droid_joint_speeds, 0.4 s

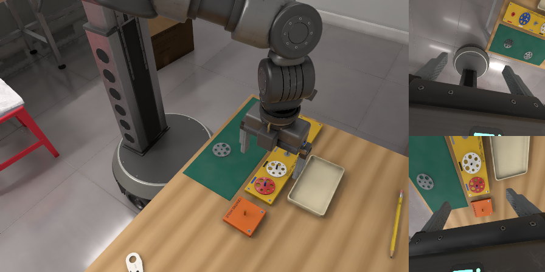R joints 99 27 -122 66 -67 19 44, 634 -329 111, 0 0 -100, 100 -7 0, 110. L joints 138 -7 -141 93 -30 45 -167, 526 34 301, 0 0 -100, 0 -100 0, 110. Torso joints 744. Camera 750 -732 628, -38 56 -74, 85 53 -4

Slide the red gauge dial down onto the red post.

[-0.03, -0.01, 0.00, -0.02, 0.02, -0.01, -0.01, 0.36, 0.00, 0.00, 0.00, 0.00, 0.00, 0.00, 0.00, 0.00, 0.000]
